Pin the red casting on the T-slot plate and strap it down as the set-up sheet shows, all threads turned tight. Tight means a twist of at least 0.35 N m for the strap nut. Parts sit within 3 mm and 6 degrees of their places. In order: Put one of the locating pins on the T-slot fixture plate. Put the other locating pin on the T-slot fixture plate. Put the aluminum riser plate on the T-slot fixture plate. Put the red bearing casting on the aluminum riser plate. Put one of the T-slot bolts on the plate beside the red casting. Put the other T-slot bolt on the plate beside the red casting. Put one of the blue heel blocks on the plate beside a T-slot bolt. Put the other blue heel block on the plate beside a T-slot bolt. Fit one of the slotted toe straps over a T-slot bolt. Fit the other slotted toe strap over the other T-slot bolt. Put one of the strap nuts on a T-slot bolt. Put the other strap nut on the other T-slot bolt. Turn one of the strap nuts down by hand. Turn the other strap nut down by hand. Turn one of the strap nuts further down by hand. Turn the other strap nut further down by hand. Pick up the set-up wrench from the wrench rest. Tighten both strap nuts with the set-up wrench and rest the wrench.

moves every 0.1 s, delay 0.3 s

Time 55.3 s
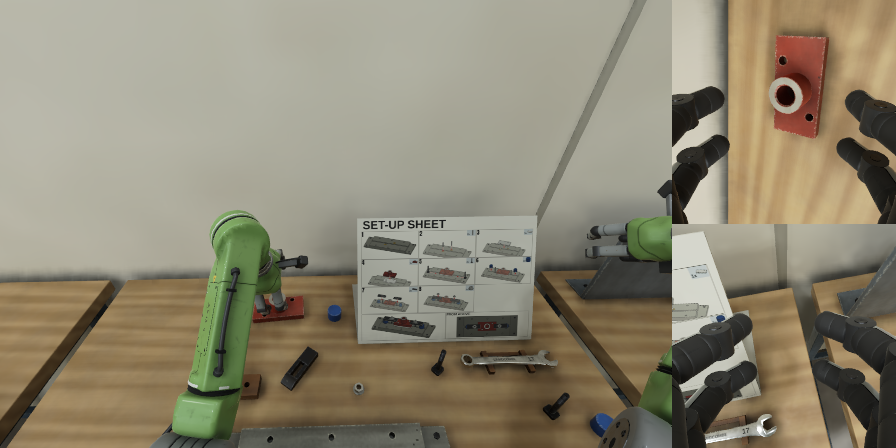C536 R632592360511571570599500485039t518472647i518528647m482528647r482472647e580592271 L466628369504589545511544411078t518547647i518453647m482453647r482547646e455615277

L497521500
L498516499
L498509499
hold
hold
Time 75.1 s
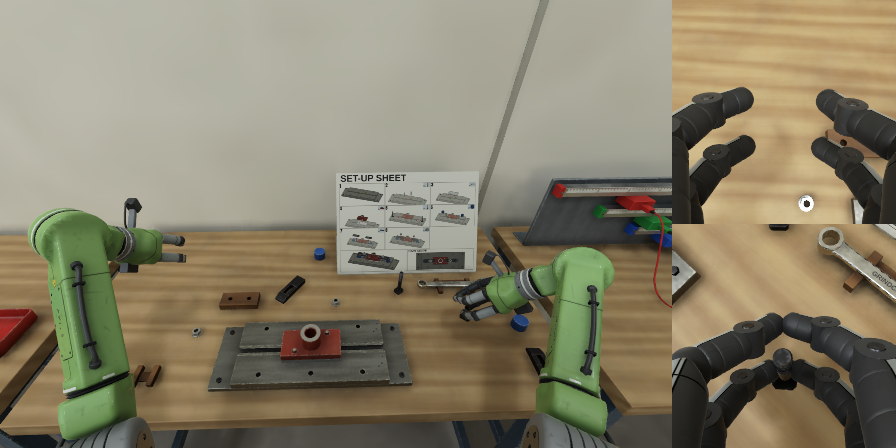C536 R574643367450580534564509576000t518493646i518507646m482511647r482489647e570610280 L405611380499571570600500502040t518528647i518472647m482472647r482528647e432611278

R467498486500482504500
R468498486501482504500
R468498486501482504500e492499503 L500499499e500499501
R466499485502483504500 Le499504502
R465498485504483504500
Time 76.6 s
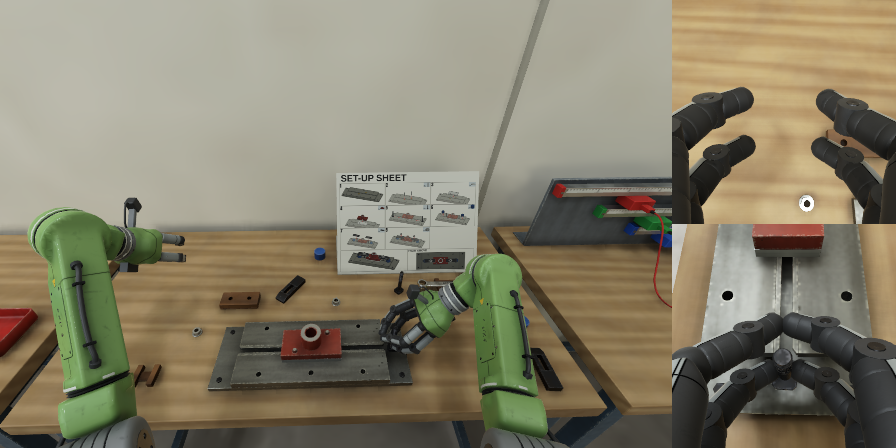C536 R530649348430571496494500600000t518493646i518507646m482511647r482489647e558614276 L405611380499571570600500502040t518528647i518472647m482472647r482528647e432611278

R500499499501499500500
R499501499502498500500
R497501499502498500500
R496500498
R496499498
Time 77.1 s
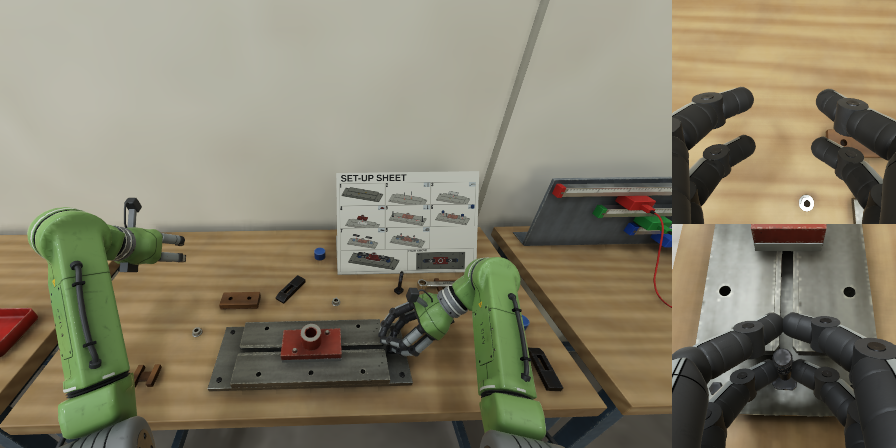C536 R530649348430571496493499600000t518493646i518507646m482511647r482489647e558614276 L405611380499571570600500502040t518528647i518472647m482472647r482528647e432611278

R496499499
R497499499
hold
hold
hold
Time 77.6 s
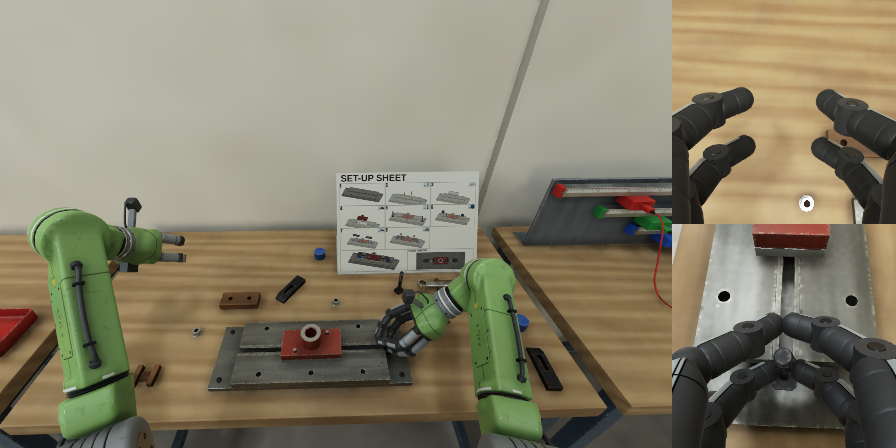C535 R528649348430571496492498600000t518493646i518507646m482511647r482489647e557615276 L405611380499571570600500502040t518528647i518472647m482472647r482528647e432611278

Rt500500499i500498500m500494498r500506498
Rt500496500i500503500m500499498r500501498
Rt500491500i500509500m500505499r500496499
Rt500490501i500511501m500506500r500494500
Rt500493501m500507500r500494500
Rm500504501
Rr500498500
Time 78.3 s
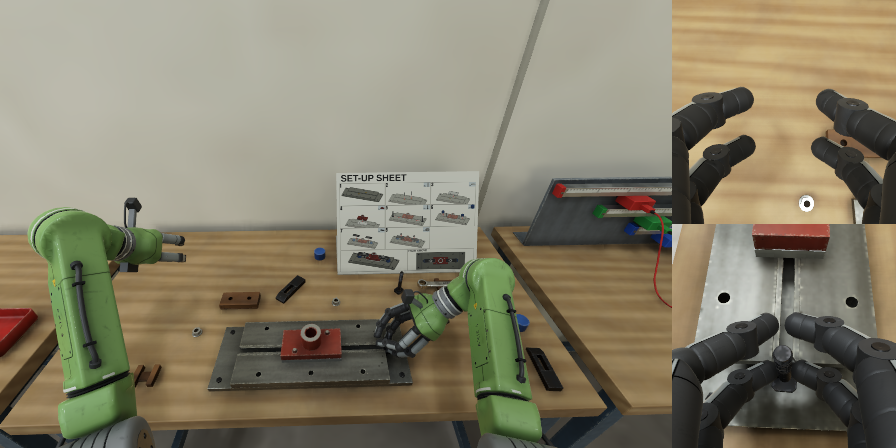C536 R528649348430571496492498600011t518486646i518513646m482514646r482486646e557615276 L405611380499571570600500502040t518528647i518472647m482472647r482528647e432611278

hold
R502500499500500502500m500499500
R506500500498502504500
R508499500498504504500
R508499500499504504500
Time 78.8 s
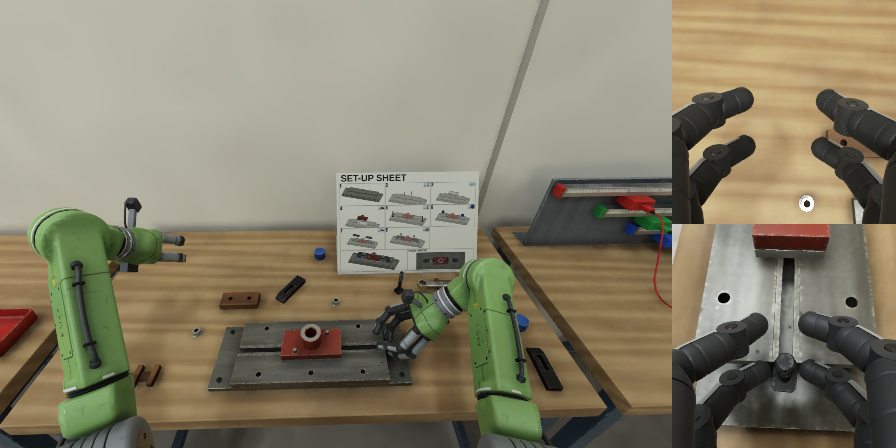C536 R528649348429570496492498600019t518483647i518517647m482518647r482482647e557615276 L405611380499571570600500502040t518528647i518472647m482472647r482528647e432611278

R506500499
R503499499500501501500
hold
hold
Rt500505500i500495500m500494500r500505500
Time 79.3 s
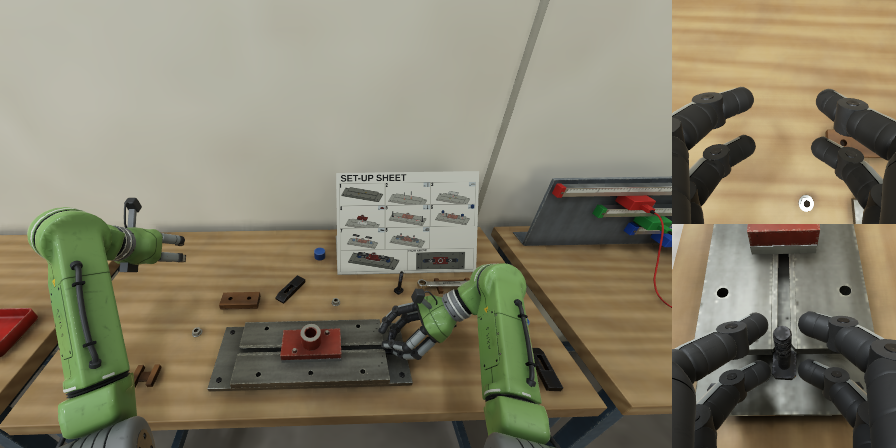C535 R531649349425566498497500600019t518483647i518517647m482517647r482482647e559615276 L405611380499571570600500502040t518528647i518472647m482472647r482528647e432611278

hold
Rt500505500i500494500m500494500r500505500
Rt500505500i500494500m500494500r500505500
Rt500505500i500494500m500494500r500505500
Rt500505500i500494500m500494500r500505500
Rt500505500i500494500m500495500r500506500
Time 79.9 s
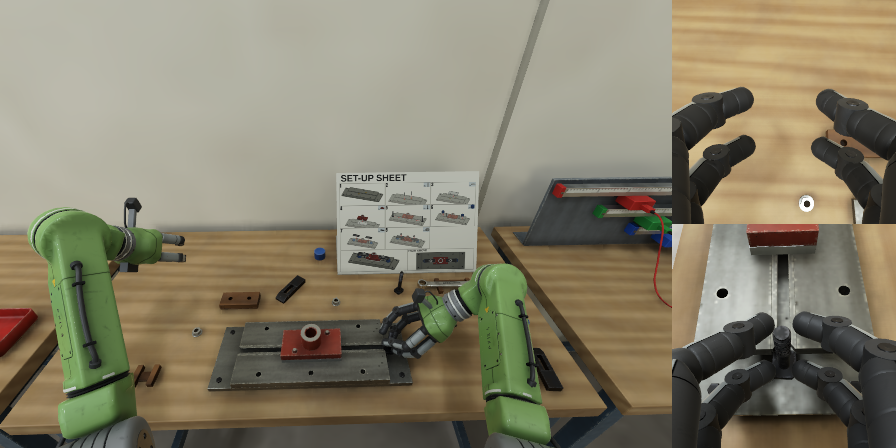C536 R531649349425566498497500600009t518488647i518512647m482512647r482487647e559615275 L405611380499571570600500502040t518528647i518472647m482472647r482528647e432611278

Rt500504500r500506500
R498500499t500504498i500494497m500493497r500506497
R494500498t500505498i500493497m500493497r500506497
R491499498t500508496i500488494m500487494r500510495
R490499499t500506498i500492497m500491497r500508497
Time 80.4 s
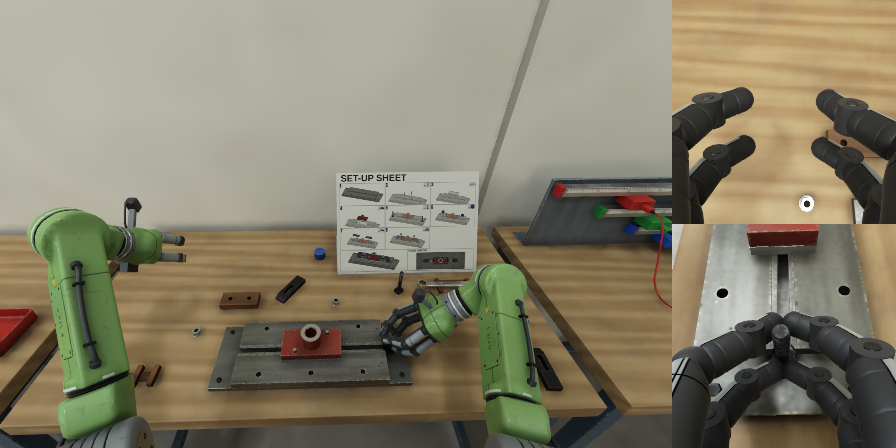C536 R531649349425566498497500600000t518494647i518507648m482506648r482493647e559615275 L405611380499571570600500502040t518528647i518472647m482472647r482528647e432611278

R487500499t500505498i500493497m500492497r500507498
R482500498
R479499498t500506498i500492497m500491496r500508497
R477499498t500506497i500491496r500509496
R476500498
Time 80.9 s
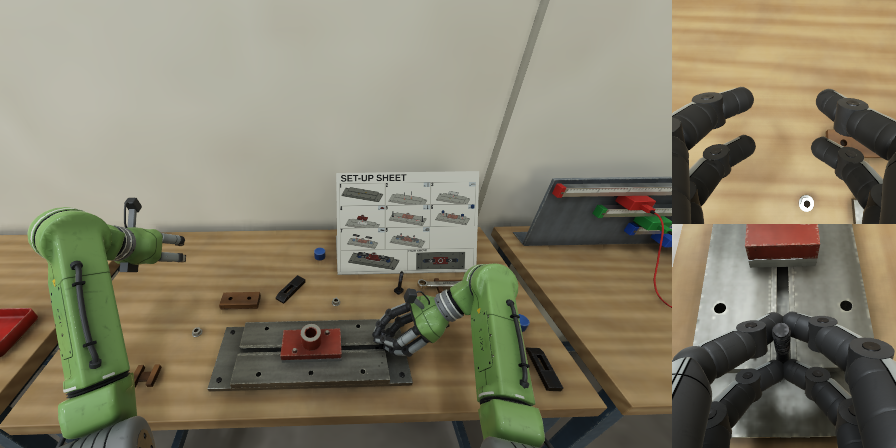C536 R524649349425566498497500600000t518494647i518506647m482505648r482493647e556616274 L405611380499571570600500502040t518528647i518472647m482472647r482528647e432611278

R477500498t500506497i500490496m500490495
R481499498
R486499498
R492500499t500505498i500492497m500492496r500507497
Rt500498499i500500498m500500498r500500498
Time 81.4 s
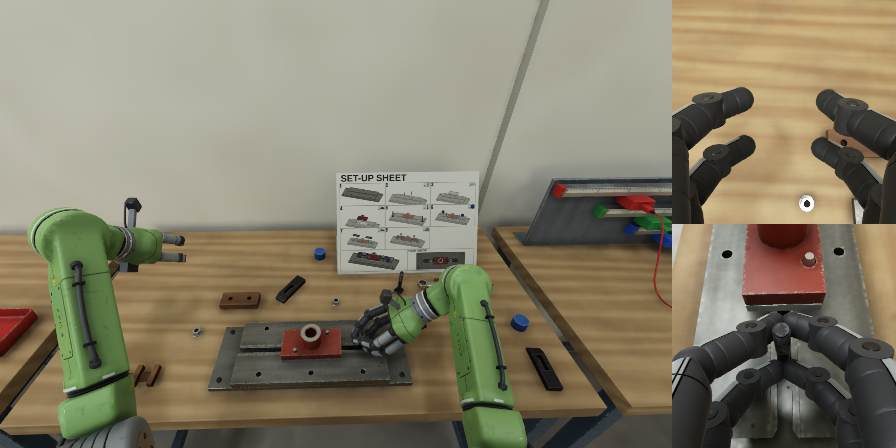C535 R513649348425567498497500600000t518494647i518506647m482505648r482493647e552618273 L405611380499571570600500502040t518528647i518472647m482472647r482528647e432611278

Rt500491499i500509499m500510499r500492499
Rt500489500i500512500m500513500r500489500
R501499499
hold
Rt500498500i500503500m500503500
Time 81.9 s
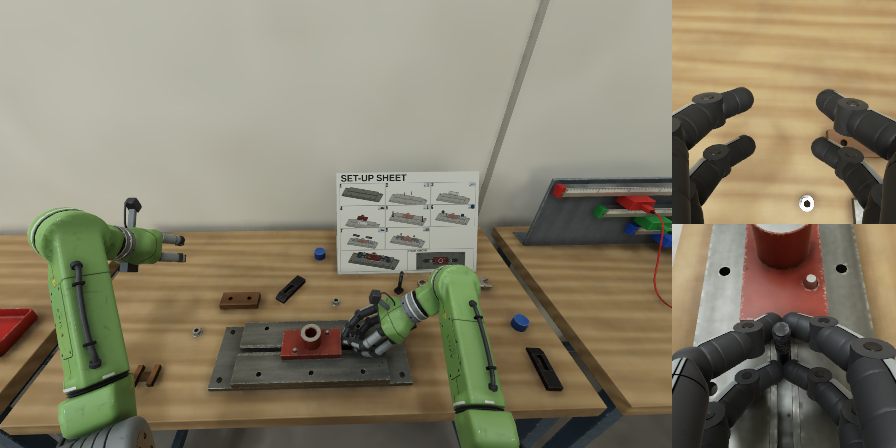C535 R510649348425566498497500600008t518487646i518511646m482511646r482488646e552618273 L405611380499571570600500502040t518528647i518472647m482472647r482528647e432611278

hold
hold
hold
R500486499e500499503 L519502500498505499500t500496500i500503500m500503500r500497500
R500472499 L538506502496510498500t500494500i500505500m500505500r500495500
R501466499 L550508504495513498500i500505500m500505500
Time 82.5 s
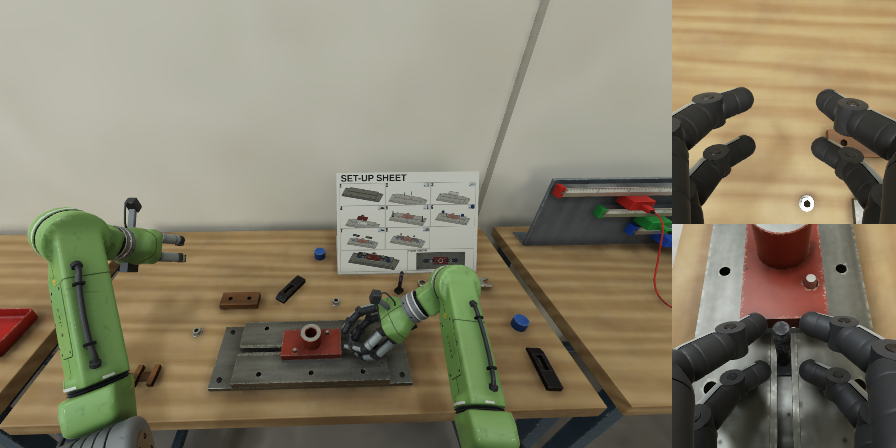C535 R510649348425566498497500600020t518482647i518518647m482518647r482482647e552618273 L406611380500571570600500501040t518528647i518472647m482472647r482528647e432611278

R503467500500501499500t500497500i500502500m500502500r500497500 L555509504494515498500t500496500i500505500m500505500r500495500
R513469508500507495500t500492500i500508500m500508500r500492500 L556510504495516497500t500495499i500506499m500506499r500495499
R525472517500514490500t500490500i500510500m500509500r500490500 L556510504496516497500t500489496i500515495m500515495r500485495
R536479525500521486500t500493500i500508500m500508500 L557510504497516497500t500500499i500501500m500501500r500499500
R543485530501526485500 L557510504497515497500t500503501i500497501
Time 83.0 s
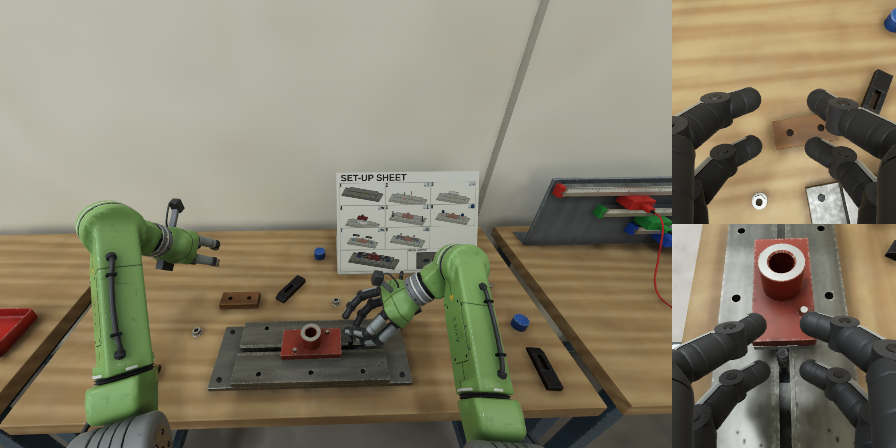C535 R514632351429570504505500600029t518477647i518522647m482522647r482478647e552611275 L434617382520577561597494475024t518520646i518480646m482480646r482521646e438609281

R548487530502528486500 L556510504498515497500
R549487529503530488500 L556510504500515498500
R551488527504531492500 L557510504501515498500
R551487525506531495500 L557510503501515498500m500499500
R552487524506531497500 L556510503502514498500
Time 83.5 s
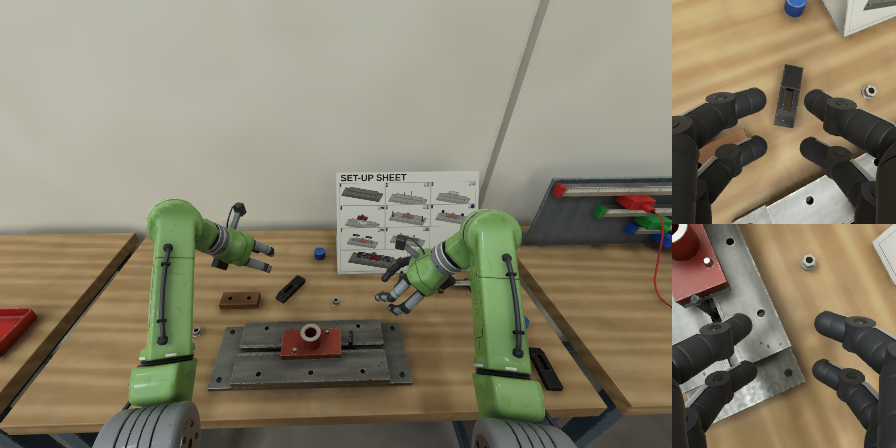C536 R536625366454583531546493588040t518472647i518528647m482528647r482472647e555606278 L462622384537578551587490452025t518521647i518480647m482480646r482520646e446609284

R553487522507531499500 L556510504503513498500
R554486519508531502500 L556510504503513498500
R554486516508531505500 L556510504504513498500
R554486511508531509500 L556510504505513499500
R551486505508529511500 L556510504506513500500
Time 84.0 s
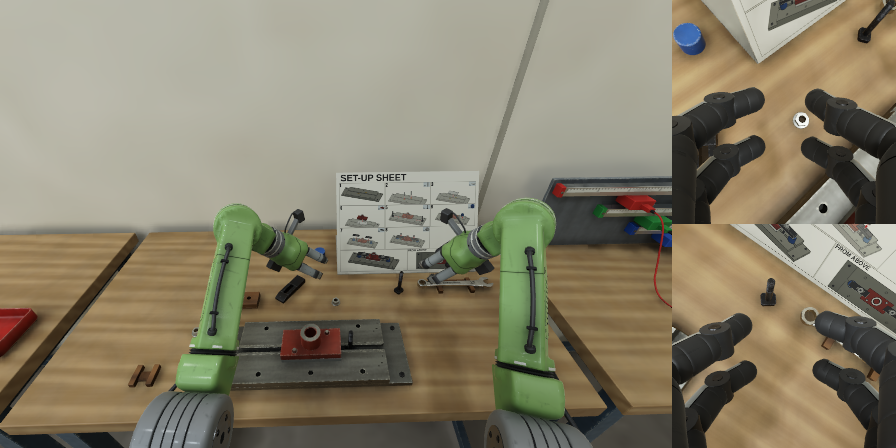C536 R565618379482580557586485548040t518472647i518528647m482528647r482472647e559607279 L493628386551575541571490431026t518521647i518479647m482479647r482521646e455609289

R541488501506523510500 L555510503506512500500
R529491499504516508500 L552510503506511500500
R514495499502508505500 L542508503505509500500
R503498499 L529505502504506500500
L513501500
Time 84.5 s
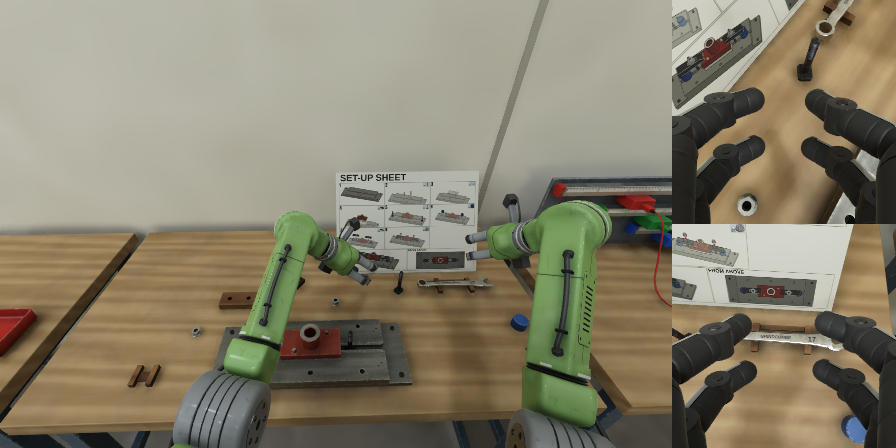C536 R589611383498571570600499504040t518472647i518528647m482528647r482472647e565606278 L524634388560572535553497415026t518521647i518479647m482479647r482521646e466609294

R498499498501500499500
hold
hold
hold
hold
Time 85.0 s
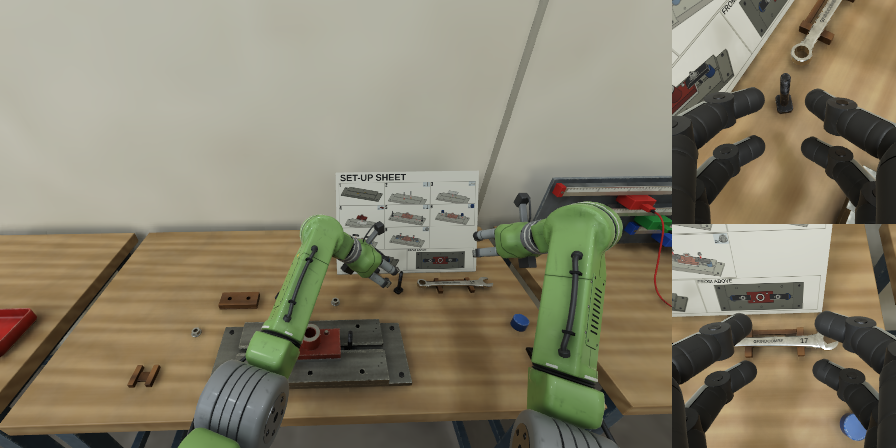C536 R590611383499570571600500502040t518472647i518528647m482528647r482472647e565607278 L532635389562571534549500413026t518521647i518479647m482479647r482521646e469608296

L508505500500489501500
L516509501499477502500
L520510501500471501500
L520510501501471500500
L517512502502477499500
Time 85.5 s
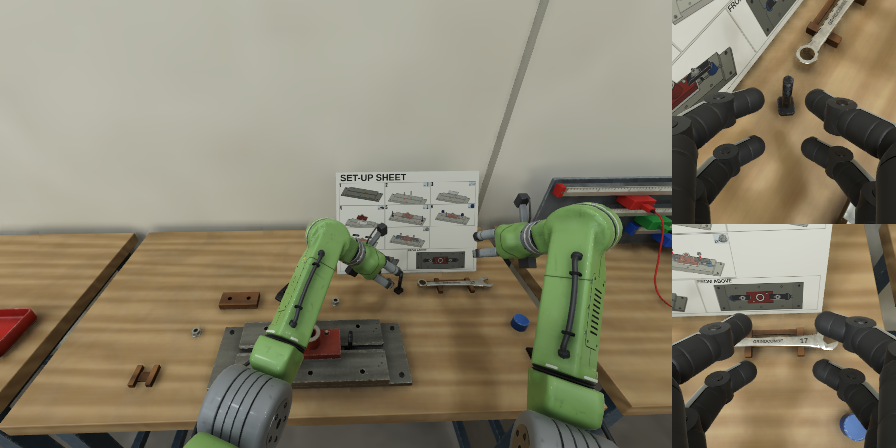C536 R591611383499571571600500502040t518472647i518528647m482528647r482472647e565607277 L537638390552572546566500425026t518521647i518479647m482479647r482521646e473610293

L513512504502485499500
R498499500 L508513507501492499500
L505513508
L504514508
L504513507501500500500
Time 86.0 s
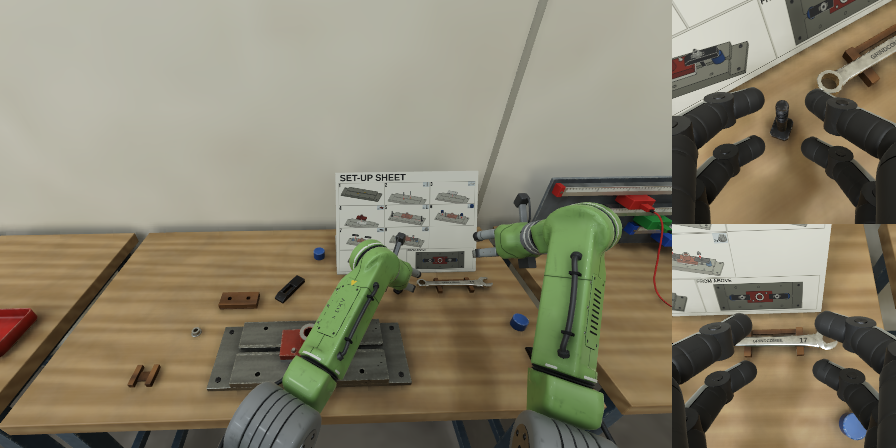C536 R590611383499571571600500502040t518472647i518528647m482528647r482472647e565607278 L543644393537571560585500448026t518521647i518479647m482479647r482521646e481612290

L504512507
L504510506t500497500i500503500m500503500r500498500
L502506503t500495500i500505500m500505500r500496500
Lt500495500
Lt500495500i500505500m500505500r500496500
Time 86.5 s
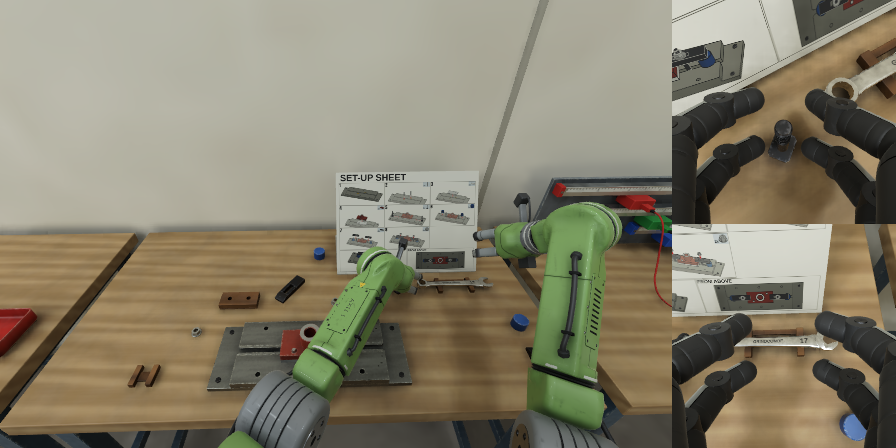C536 R590611383499571571600500502040t518472647i518528647m482528647r482472647e565607278 L546652398536571561586500448025t518520647i518479647m482479647r482520646e483610293

Lt500495500i500505500m500505500r500496500
Lt500495500i500505500m500505500r500496500
Lt500495500i500505500m500505500r500496500
Lt500495500i500505500m500505500r500496500
Lt500495500i500505500m500505500r500496500
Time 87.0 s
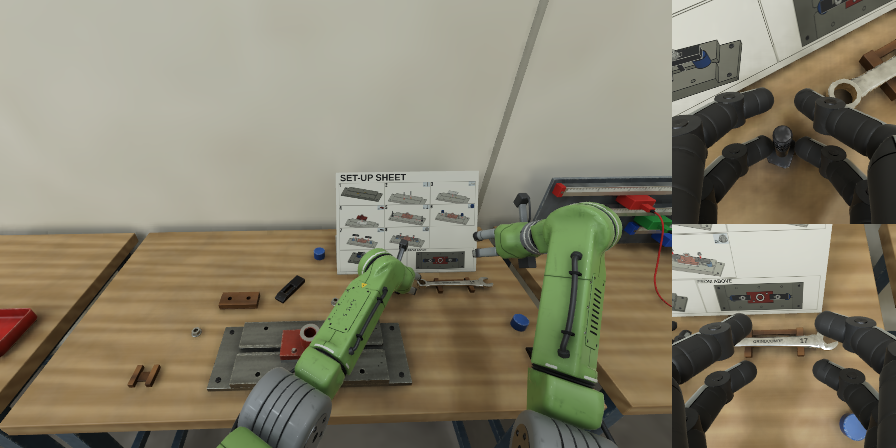C536 R590611383499571571600500502040t518472647i518528647m482528647r482472647e565607278 L546653398536571561586500448008t518511647i518487647m482487647r482514646e483610293

Lt500495500i500505500m500501500r500501500
Lt500499499i500501499m500502499r500498499
Lt500497498i500505497m500507497r500493497
Lt500493496i500511494m500513494r500487495
Lt500490495i500516493m500518492r500482493
Lt500496499i500506498m500508497r500492498
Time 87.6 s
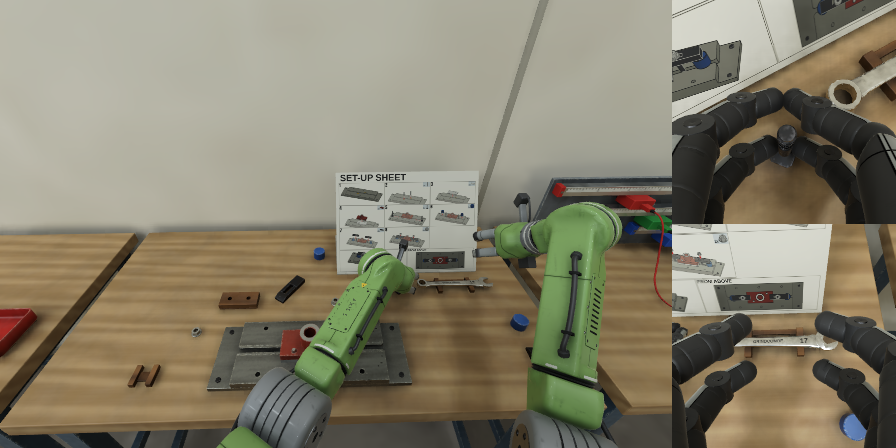C536 R590611383499571571600500502040t518472647i518528647m482528647r482472647e565607278 L546653398536571561586500448000t518506647i518492647m482489647r482513647e483610293

Lt500499499i500503499m500505498r500495498
Lt500499499i500502499
L498499499t500499499i500502499r500495498
hold
hold
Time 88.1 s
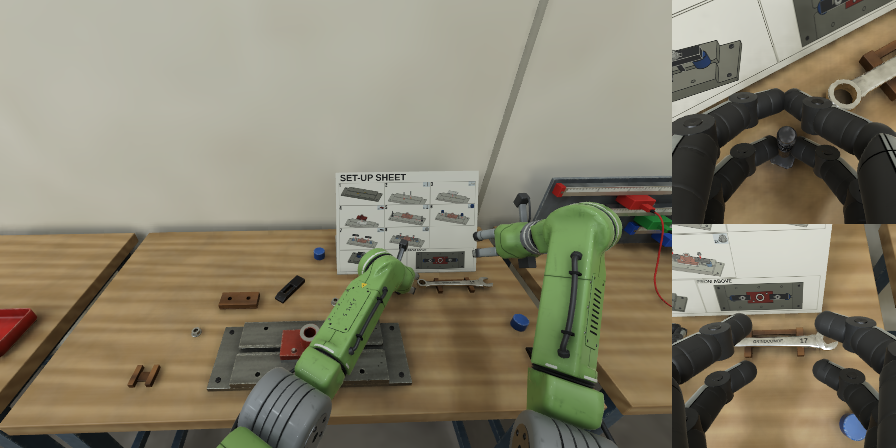C536 R590611383499571571600500502040t518472647i518528647m482528647r482472647e565607278 L546653398536571561586500448000t518506646i518494646m482490647r482512647e483610293

hold
L499487499
L496475497t500498499
L484470491499503499500
L470474484497506499500
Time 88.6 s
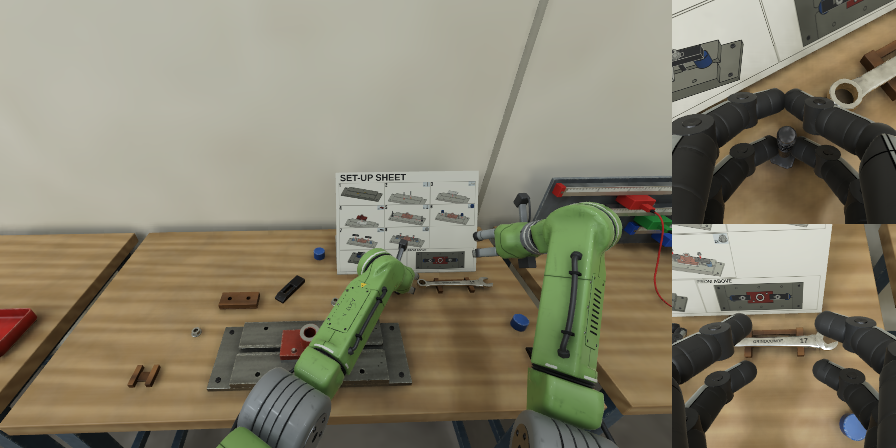C536 R590611383499571571600500502040t518472647i518528647m482528647r482472647e565607278 L546651398536571561586500448000t518507646i518493646m482490647r482512647e483610293

L459477481497508499500t500497499i500503499
L453480478497509499500
L452484477497510499500
L452486477497510500500
L452489477497510500500t500498499
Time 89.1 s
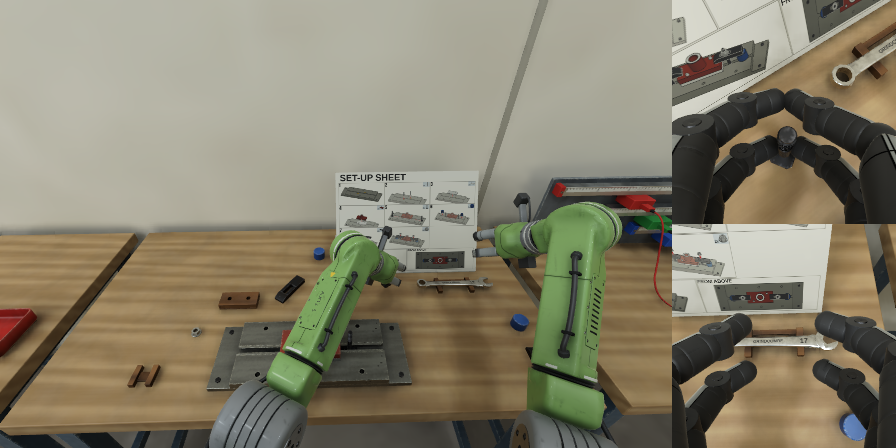C536 R590611383499571571600500502040t518472647i518528647m482528647r482472647e565607278 L528637389545572553579497438000t518506646i518493646m482490647r482512647e472612288

L451491476498510499500e474505488
L450494476498510499500e475506488
L449497476499509500500e477505488
L449498476499509500500e478504489
L450500475499509499500e479503489
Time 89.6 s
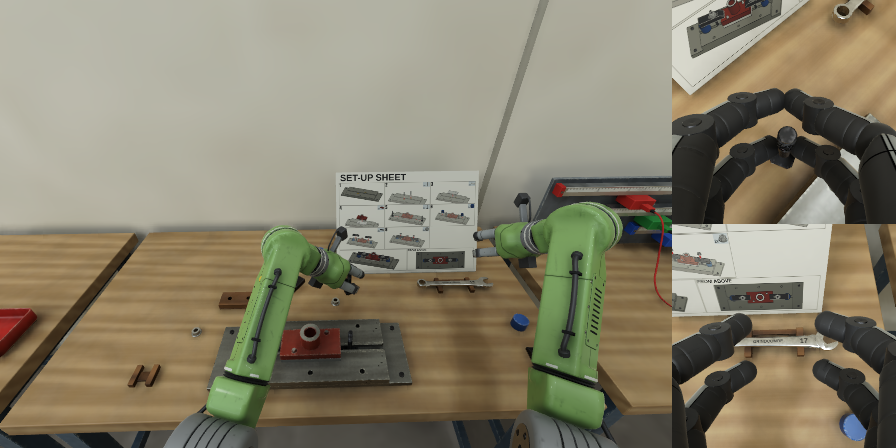C536 R590611383499571571600500502040t518472647i518528647m482528647r482472647e565607278 L505632378553573543568494427000t518506646i518493646m482490647r482512647e458615280

Re500500501 L451500475500509499500e480500489
L450501476500510499500
L450503476500509500500
L450506475501509500500
L451509475502508500500
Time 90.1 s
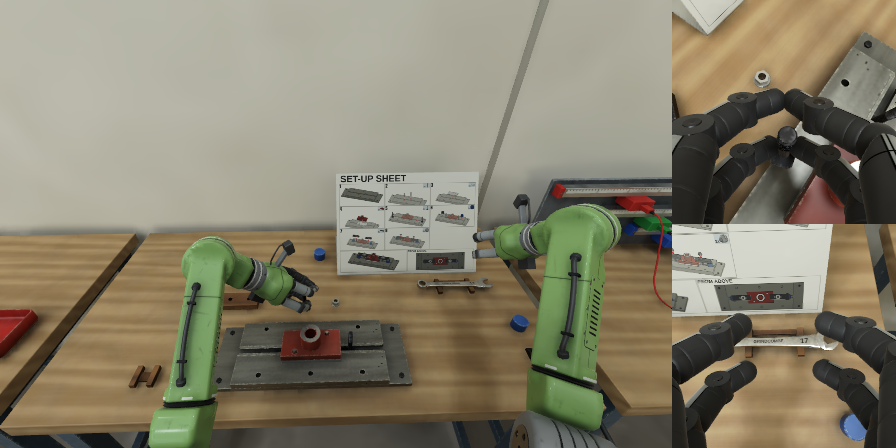C535 R591612383499570571600500502040t518472647i518528647m482528647r482472647e565607278 L476633364561572533553494415000t518506646i518493646m482490647r482512647e447618273

L452511476502508500500
L453512476503508501500
L455514477503507501500
L465518482502505501500
L478522489501503501500
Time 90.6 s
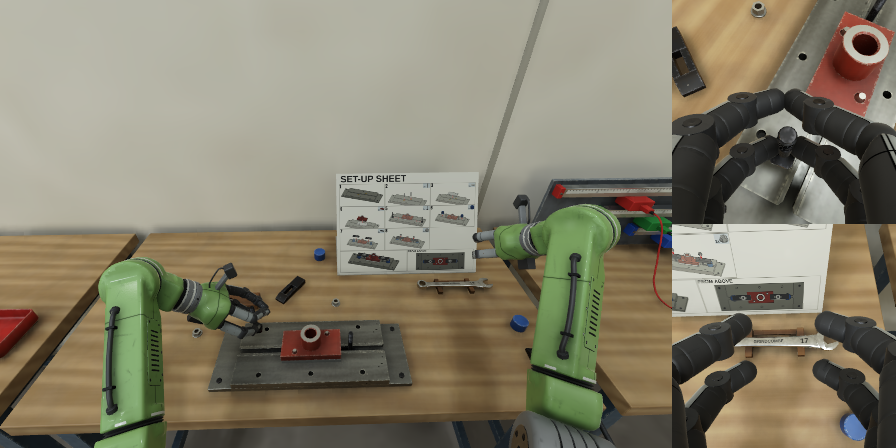C535 R591612383499571571600500502040t518472647i518528647m482528647r482472647e566607278 L451638351565571528541499409000t518506646i518493646m482490647r482512647e439617267

L489523494500502500500
L496521497500501500500
L500512499
hold
hold
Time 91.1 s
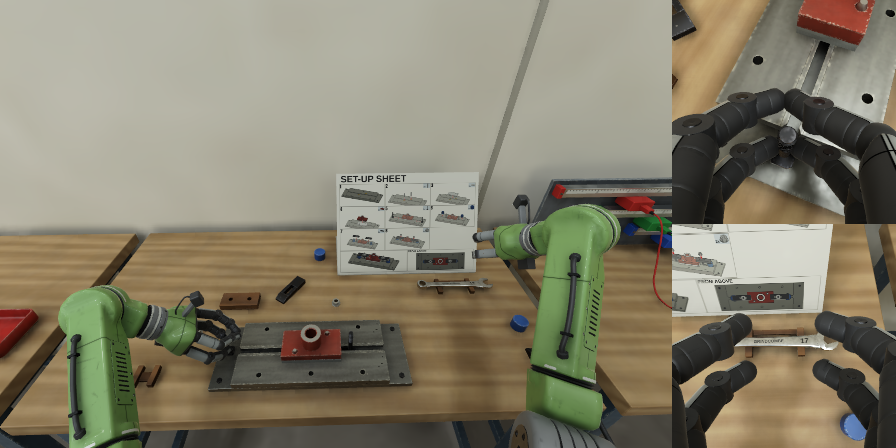C535 R591612383499571571600500502040t518472647i518528647m482528647r482472647e566607278 L443648347566570526536500407000t518506646i518493646m482490647r482512647e436620264

hold
hold
hold
L500500499
hold
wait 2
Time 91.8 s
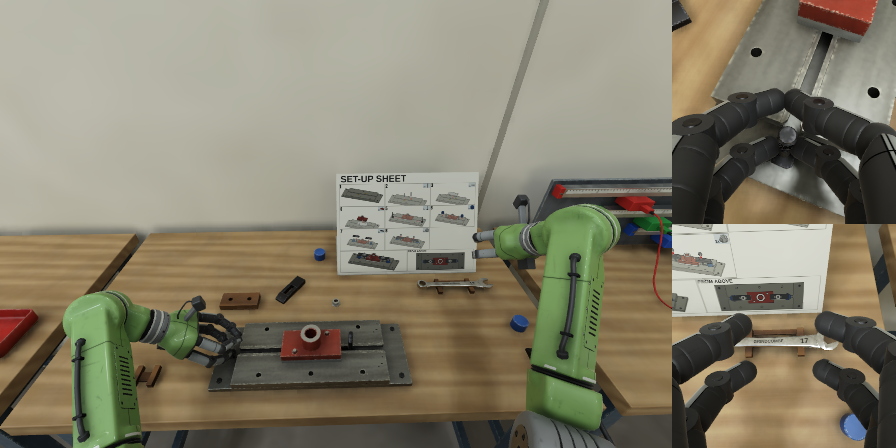C535 R591612383499571571600500502040t518472647i518528647m482528647r482472647e565607278 L443650347566571526536500407000t518506646i518493646m482490647r482512647e437621264

L501500500
L503501500499499500500
L504502500498498499500
L504501499
L504500499
L505500499
L504500499
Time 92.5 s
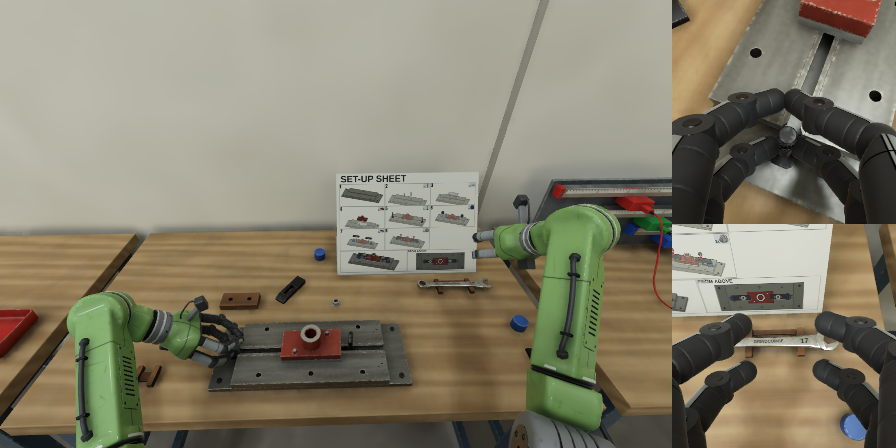C535 R591612383499571571600500502040t518472647i518528647m482528647r482472647e565607278 L444650348566570526538498408000t518506646i518493646m482490647r482512647e437621264

hold
L501499499
hold
hold
hold
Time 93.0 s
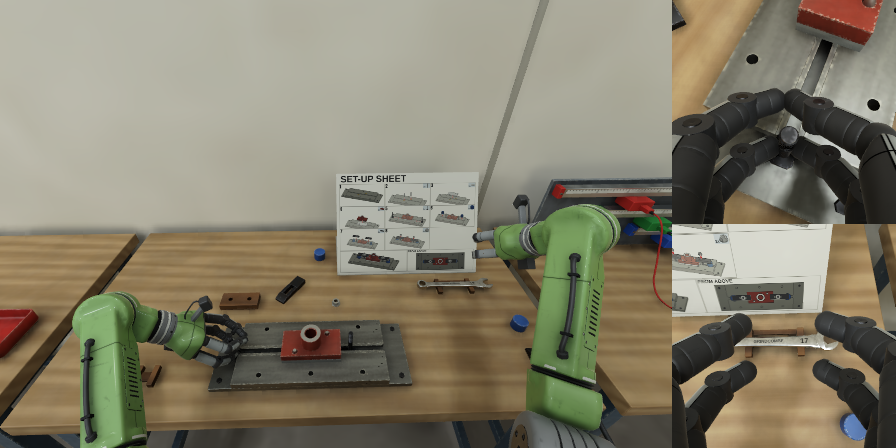C535 R591612383499571571600500502040t518472647i518528647m482528647r482472647e565607278 L446650348566570526538498408000t518506646i518493646m482490647r482512647e438622264

Lt500499499i500502499m500504498r500496498
Lt500504500i500497500m500500499r500499499
Lt500509501i500491501m500494500r500504500
Lt500510501i500490501m500493500r500505500
Lm500493500r500505500
L500500499m500496500r500505501
Li500498500r500502500
hold
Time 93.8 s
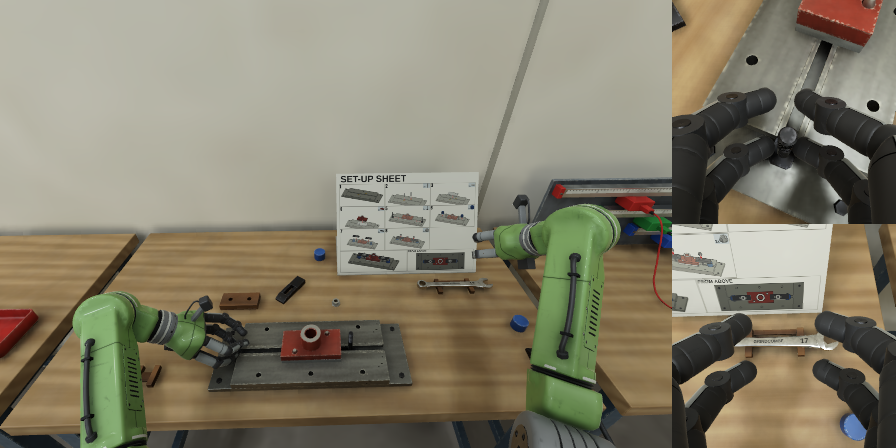C535 R591612383499571571600500502040t518472647i518528647m482528647r482472647e565607278 L446650348566570526538498408017t518517647i518484647m482483646r482517646e438622264

L499500499501504500500r500501501
L498500499502511499500e493499513
L496500498502517498500
L494500499502519497500
L493498499501518497500
L494499498500514498500
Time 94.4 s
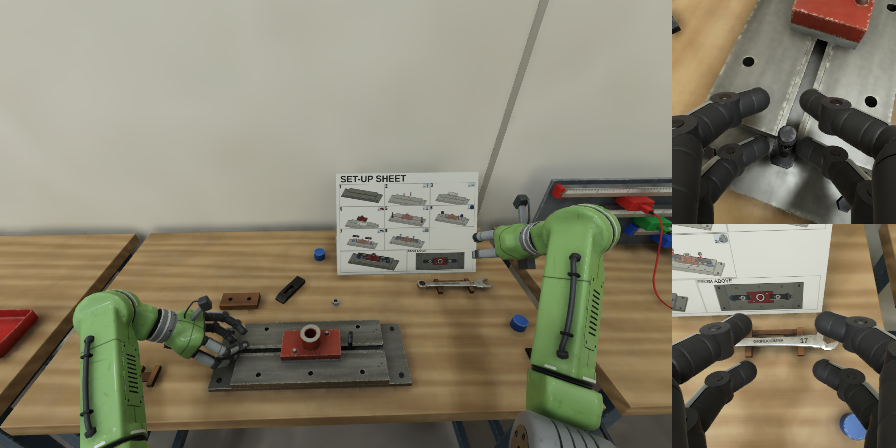C535 R591611383499571571600500502040t518472647i518528647m482528647r482472647e565607279 L445650348569569520528499404019t518517647i518483647m482482646r482517647e435620269

L496499498500509499500t500495500i500506500m500505500r500494500
hold
Lt500495500r500494499
Lt500495500i500506500m500505500r500493499
Lt500495500i500506500m500505500r500494500
